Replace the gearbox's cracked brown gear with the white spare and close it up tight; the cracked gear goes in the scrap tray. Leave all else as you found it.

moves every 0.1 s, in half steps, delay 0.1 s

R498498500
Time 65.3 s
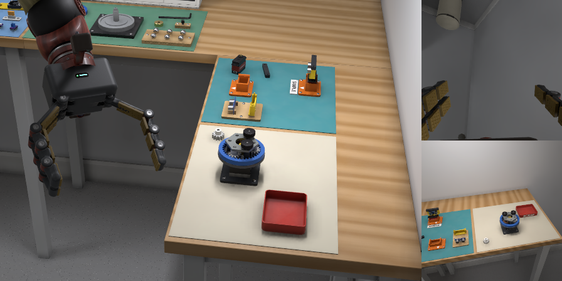C534 R469642437535546419590507543132e389520497

R501498506503504492500
R507500517511512483500
R517502535519522470500
R526506553524530459500
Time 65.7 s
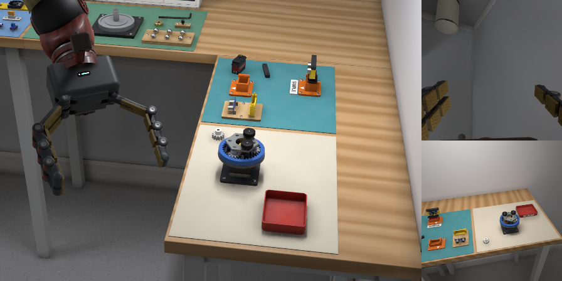C534 R471642439534547419592498538132e390521498

R534510570531540446500
R542514583538550435460
R547516592545560430460
R548516594547564428460
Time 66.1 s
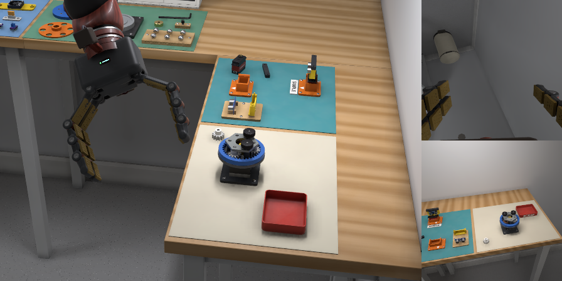C534 R478645454530553420590456504126e394523503

R546516594547568428460
R546516594545572428460
R546516594547576430460
R548518594547580432460
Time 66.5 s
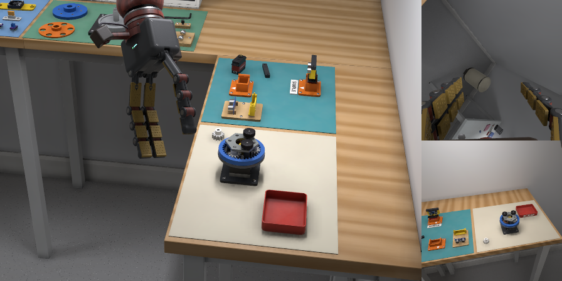C534 R488649474521565427546427449092e400528510

R548518594546584436460
R548520594548586439466
R546520594547590443500
R546522594547592446500
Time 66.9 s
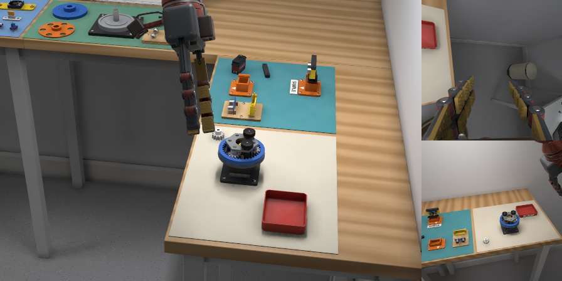C534 R498653494513579440474444421055e407533515

R546522594546594452500
R549524592547596457500
R549524592546600463500
R547526592545602469500
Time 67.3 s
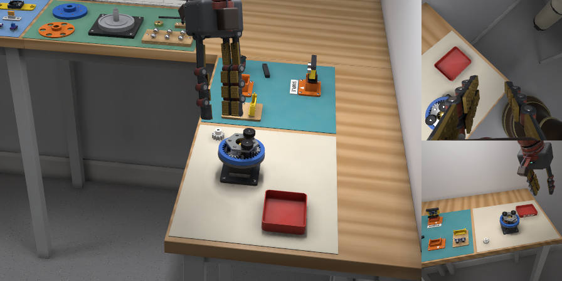C534 R508659514507591460415484449044e414540518

R547528590544602476500
R544530586541598482500
R539528575538588488500
R533524564531576493500
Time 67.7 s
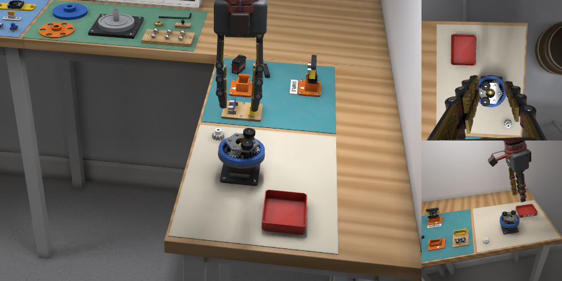C534 R517665532501599484401503515044e423548520

R524518544525558496500
R514514528518538499500
R506506513510522500500
R501500504504510499500
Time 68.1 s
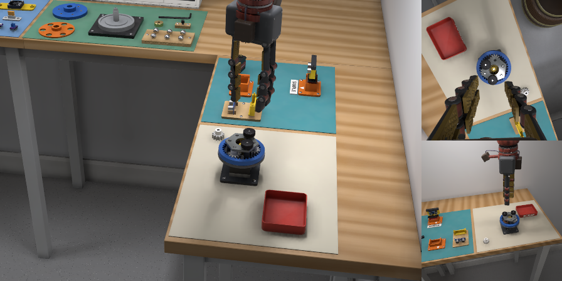C534 R522670541500600499413500550044e429554520

hold
hold
hold
hold
hold
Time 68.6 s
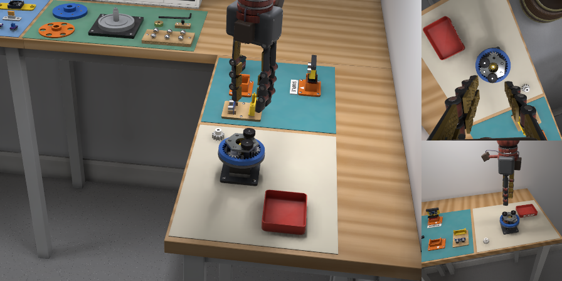C534 R523670542500600500415500552044e429555520

hold
R495494495
R495492495
hold
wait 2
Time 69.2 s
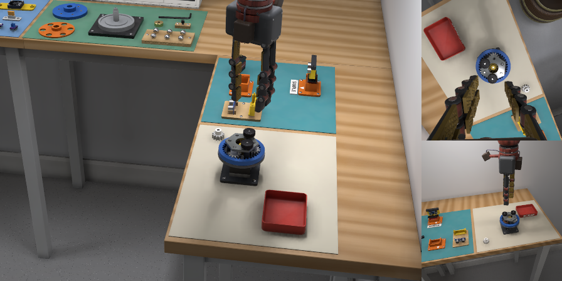C534 R522669541500600500415500552044e429554520

R498512500502500500489
R499530504
R499550506
R501558508500502500500
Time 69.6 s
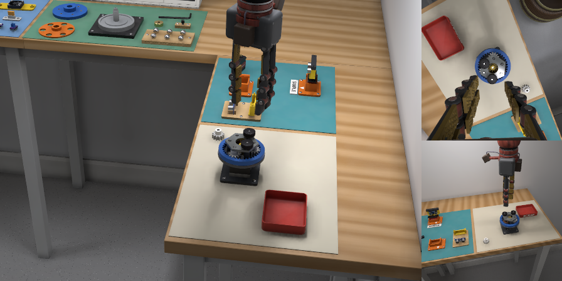C534 R522672542500600500415500552044e430556520

R499552506
R500538502
R498524500
R494520497
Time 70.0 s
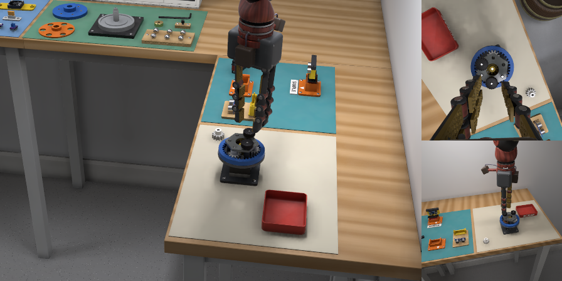C534 R523683543499600500415499553033e433562521

R496518499500506498500
R498514500500514500500
R498510500500522500500
R498504498500522500482
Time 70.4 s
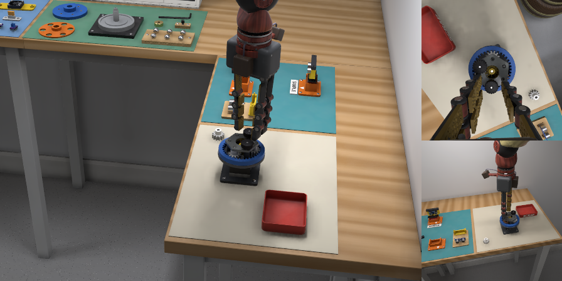C534 R523688544500600500417500556033e434565522

R496502497500516500500
hold
hold
hold
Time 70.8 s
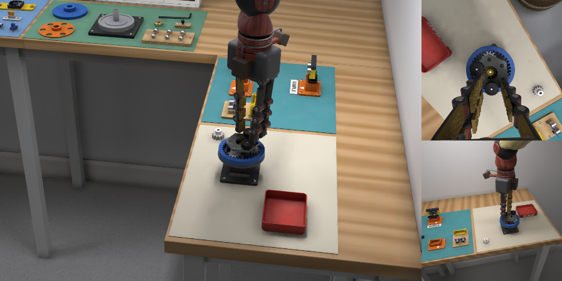C534 R523689543499600500424499565028e434565522

hold
R498498498500452498500
R498498498500404498493
R498496498500380498500
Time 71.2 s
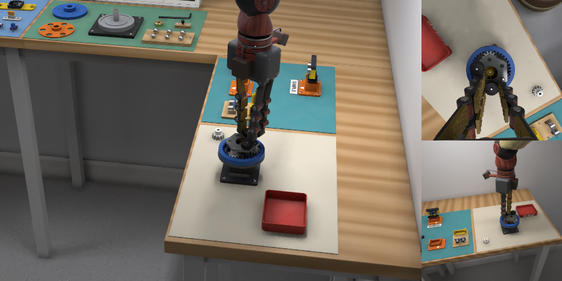C534 R523689544500600500418500557022e434565522

R498496498500378498500
R498496498500378498500
R498496500500378498500
R496496499500378498500
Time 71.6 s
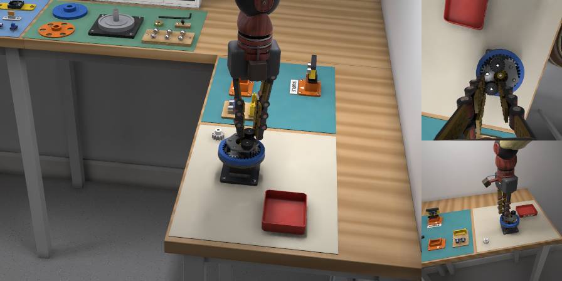C534 R523689543500600500403500477022e434565522

R496496499500378498500
R496496499500378500500
R496498499500378500500
R496496499500378500500
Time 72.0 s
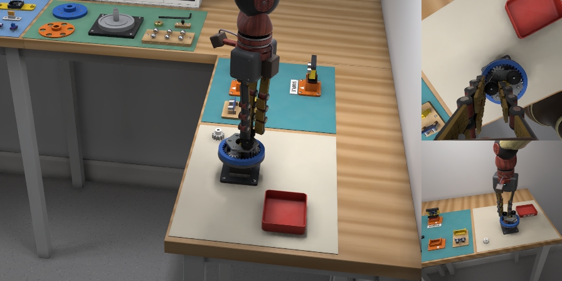C534 R523689543500600500454500411022e434565522

R496496499500378500500
R496496499500378500500
R496498497500378500500
R494498497500378500500
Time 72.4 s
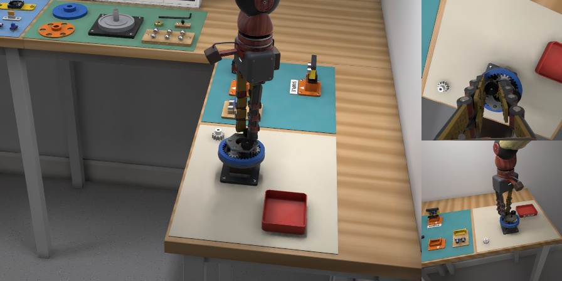C534 R523689544500600500536500407022e434565522

R494496497500378500500
R494498497500378500500
R494498497500378500500
R494498497500378498500
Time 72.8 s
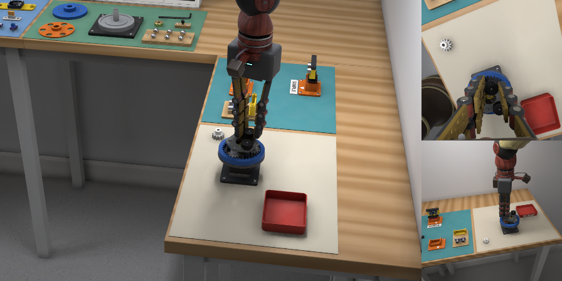C534 R523689544500600500594500466022e435565522

R496496497500388498500
R496496497500426500500
R496496497500468500500
hold
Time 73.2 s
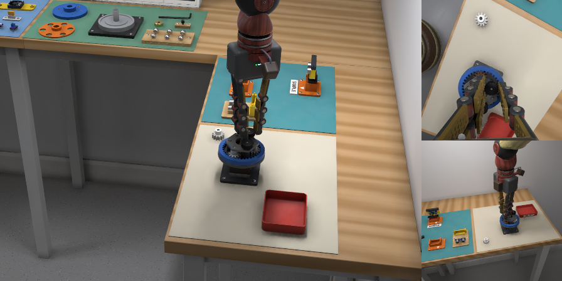C534 R523689544500600500593500537022e435565522

hold
R496498497500500500510
R496498497500500500506
hold
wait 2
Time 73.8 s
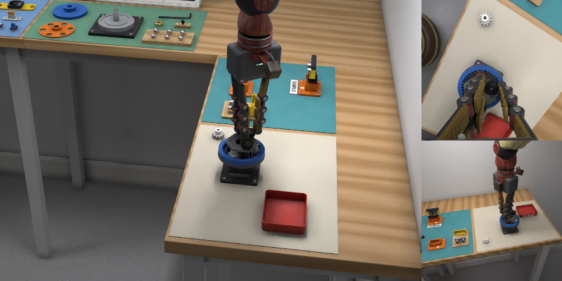C534 R523689544500600500592500540022e435565522

R496496497
R498494498500508500500
R498494498500546500500
R498496498500590500500
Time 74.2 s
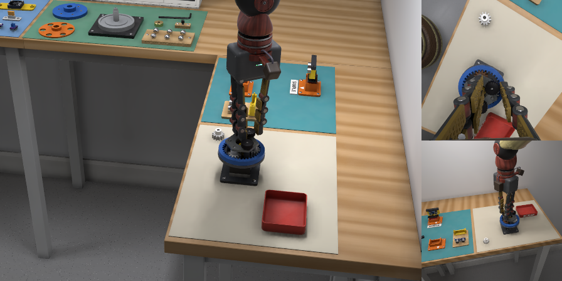C534 R523689543500600500593500536028e435565522

R498496500500616500500
R496496499500620500500
R496496499500620500500
R496494497500620500500
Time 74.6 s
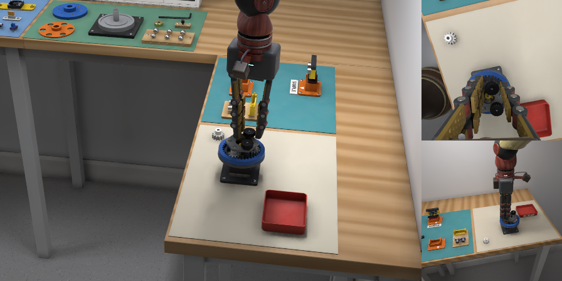C534 R523689544500600500591500460028e435565522

R498494498500620500500
R498496498502620500500
R498498498502622500500
R496496497500622502500
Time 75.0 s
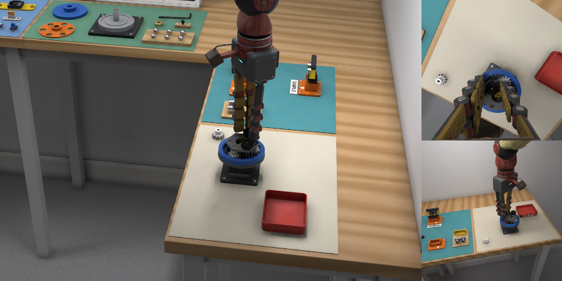C534 R523689544500600500531500405028e435564522

R496496497500620502500
R498496500500620500500
R498496498500620500500
R498494498500620500500
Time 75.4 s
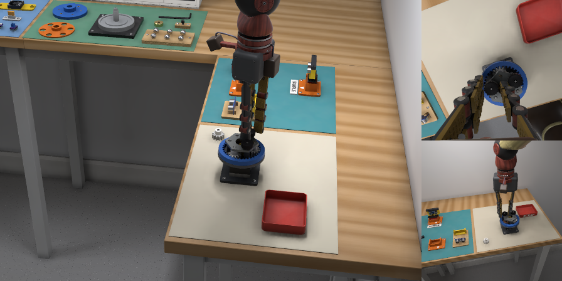C534 R523689544500600500449500414028e435564522

R498494498500620500500
R498494500500620500500
R496496499500620500500
R496496499500620500500
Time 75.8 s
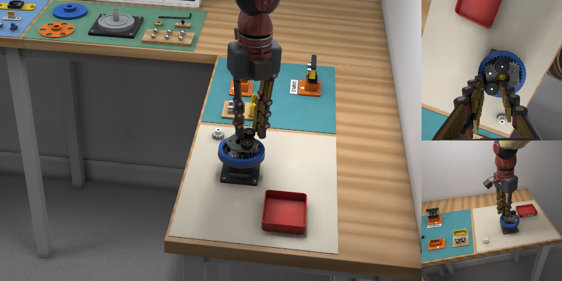C534 R523689544500600500402500480028e435564522

R496496497500620500500
R498494498500614500487
R498496498502580500500
R498496498500542500500
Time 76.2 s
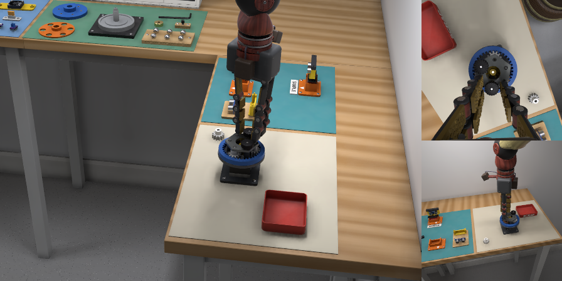C534 R523689544500600500418500557028e435564522

R496496497500514500500
hold
hold
R498496498
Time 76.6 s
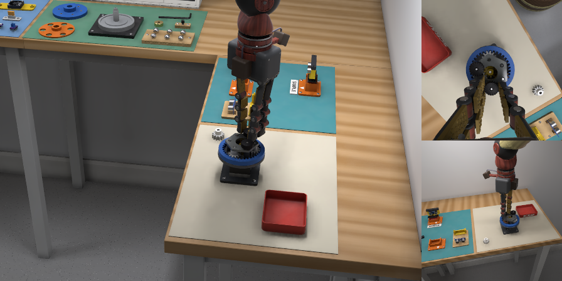C534 R523689544499600500424499565022e435564522

hold
hold
Re502520502
R498496498500500498504
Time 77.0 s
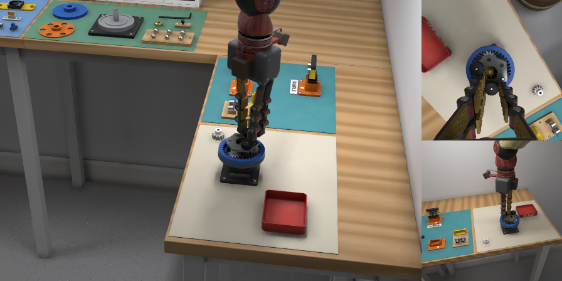C534 R523689544499600500424499565022e435564522

hold
hold
R498496498500452500500
R498496498500406498500
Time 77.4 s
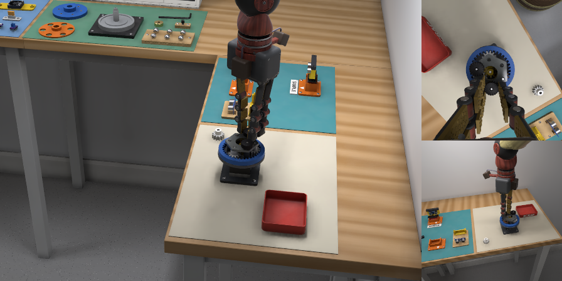C534 R523689544500600500423499564022e435565522

R498496498500380498500
R498496498500378498500
R498496498500376498500
R498496500500378498500
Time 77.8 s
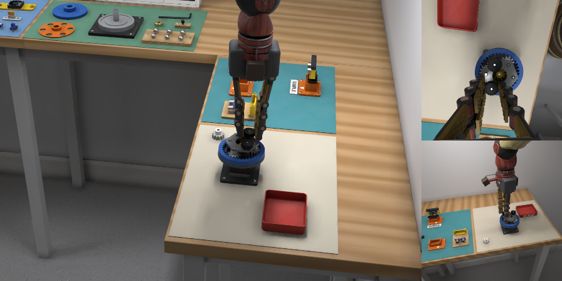C534 R523689543499600500401499488022e435565522

R498496500500378498500
R498496500500378498500
R498496500502378498500
R496496499502378498500
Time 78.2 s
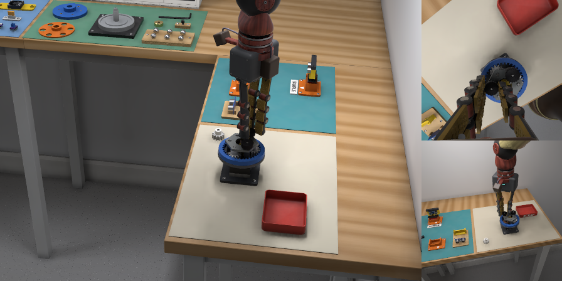C534 R523689543499600500444499417022e435565522

R496496499502378498500
R496496499500378498500
R496496499500378498500
R496496497500378500500
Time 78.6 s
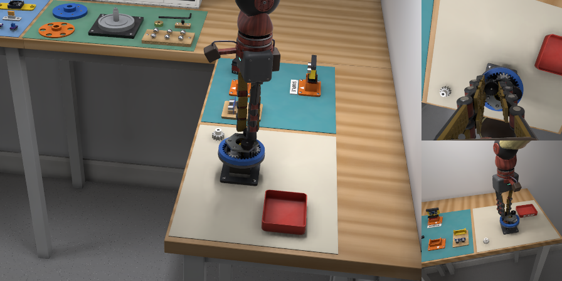C534 R523689544500600500526500403022e435564522

R496496497500378500500
R496496497500378500500
R496496497500378500500
R496496497500378500500
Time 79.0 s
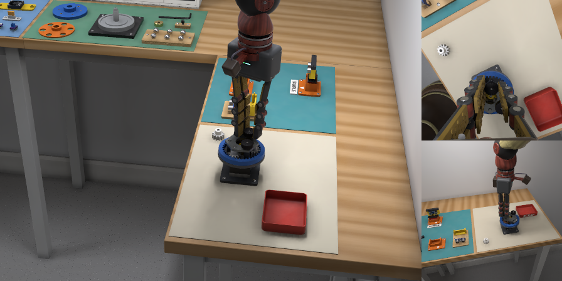C534 R523689544500600500590500456022e435564522

R496496497500378498500
R496496497500386498510
R496496497500424500506
R496496497500468500500
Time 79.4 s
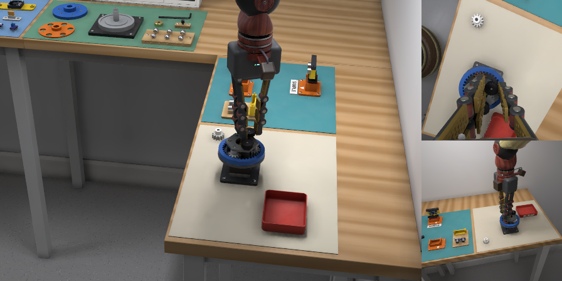C534 R523689544500600500594500534022e435564522

hold
hold
hold
R498496498500508500500
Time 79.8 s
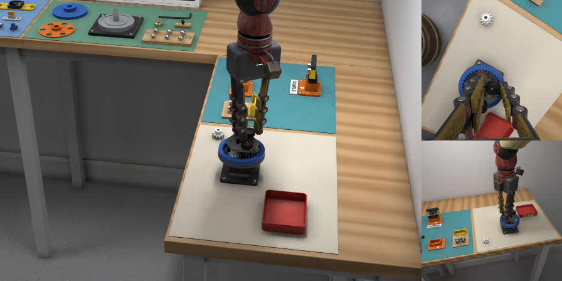C534 R523689543500600500592500540028e435564522

R498496500500546500500
R498496500500590500500
R498494498500616500500
R498496498500620500500
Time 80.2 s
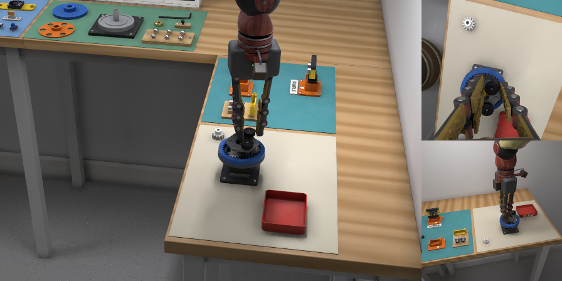C534 R523689544500600500600500501028e435564522

R498496498500620500500
R496496499500620500500
R496496497500622500500
R496496497500622500500
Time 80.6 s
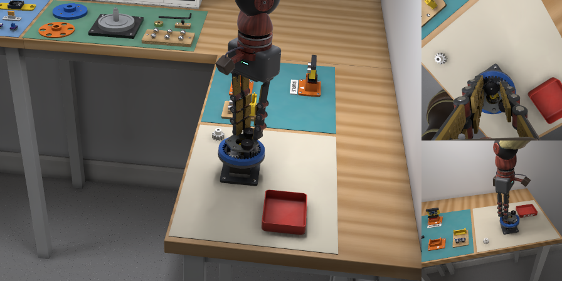C534 R523689544500600500567500426028e435564522

R496496497502620502500
R496496499502620502500
R498496498500620500500
R498496498500620500500
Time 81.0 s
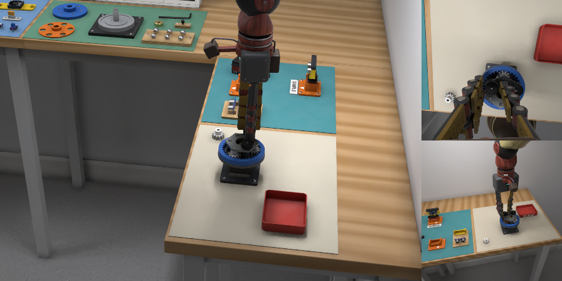C534 R523689544500600501489500401028e435564522

R496496497500620500500
R496496497500620500500
R496496499500620500500
R498496500500620500500
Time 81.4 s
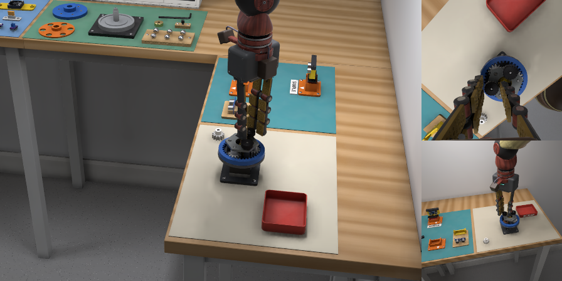C534 R523689543500600500419500442028e435564522

R496496499502620502500
R496496497502620500500
R496496497500622500500
R498496498500614500487
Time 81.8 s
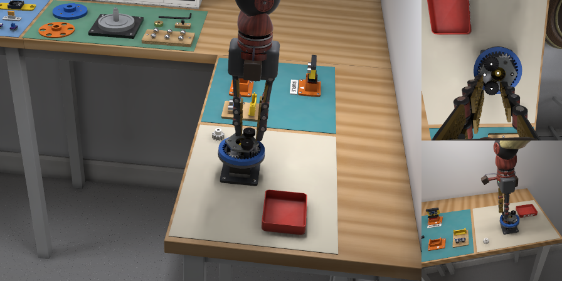C534 R523689544500600501402500522028e435564522

R498496500500580500500
R498496498500540500500
R496496497500514500500
hold
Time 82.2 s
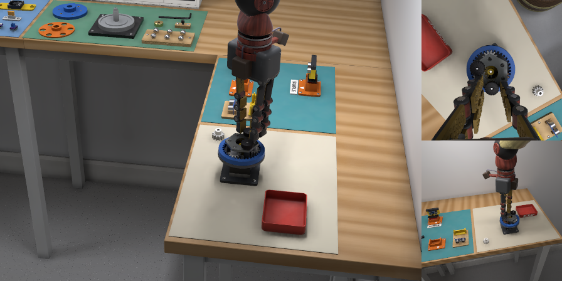C534 R523689544500600500424500565027e435564522

hold
hold
hold
hold
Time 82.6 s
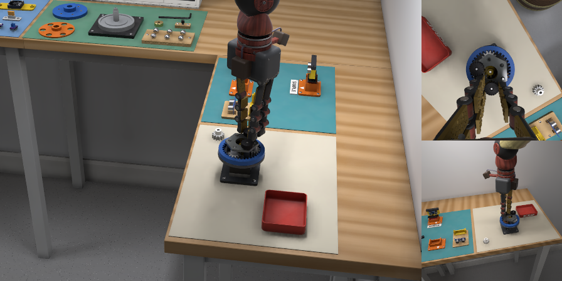C534 R523689544500600500424500566022e435564522

R498496498500452500504
R498494498500404500500
R498494498500380498500
R498494498500378498500
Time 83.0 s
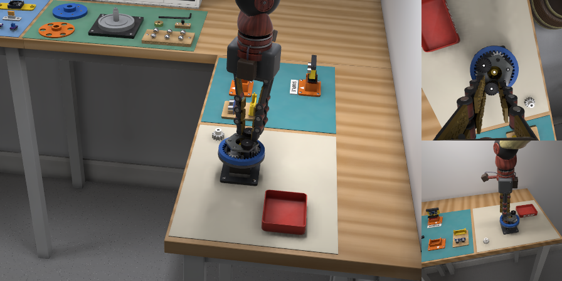C534 R523689544500600500404500529021e435564522

R498494498500378498500
R498494498500378498500
R498494498500378498500
R498496498500378498500
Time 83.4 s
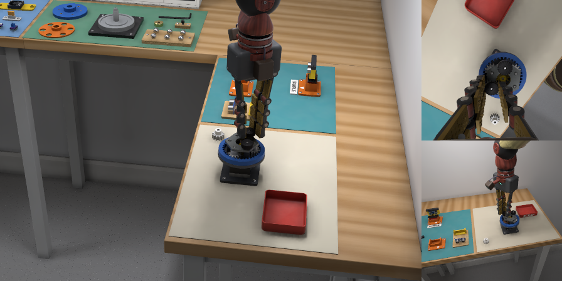C534 R523689543499600500415500447021e435564522

R498494500500378498500
R498494500500378498500
R498494500502378498500
R496496497502378498500
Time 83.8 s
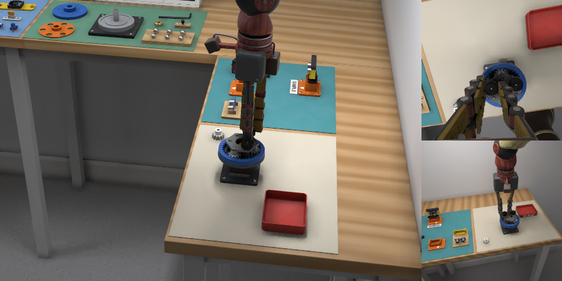C534 R523689543500600500484500401021e435564522

R496494497500378498500
R496494497500378500500
R496494497500378500500
R496496497500378500500
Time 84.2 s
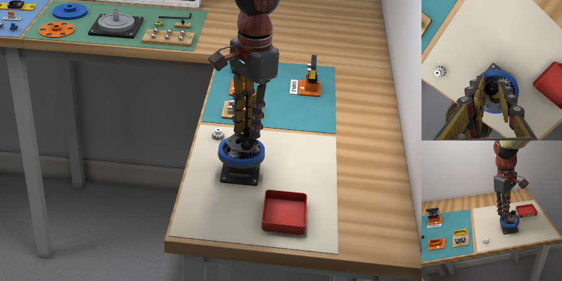C534 R523689544500600500564500423021e435563522

R496496497500378498500
R496494497500378498500
R496496497500378498500
R496496497498386498510
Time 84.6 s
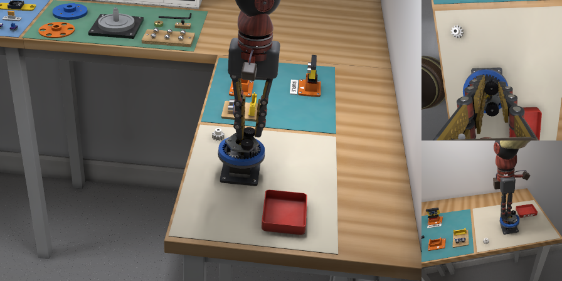C534 R523689544500600501600500497021e435563522

R496496497500424498506
hold
R496496497500494500500
R498496500498508500500
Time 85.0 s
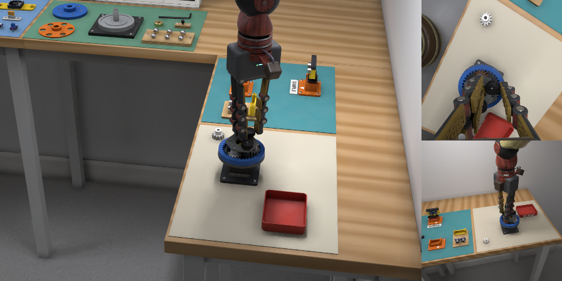C534 R523689543500600501592500540031e435563522

R498496500500548500500
R498496500500590500500
R496496497500616500500
R498496498500620500500
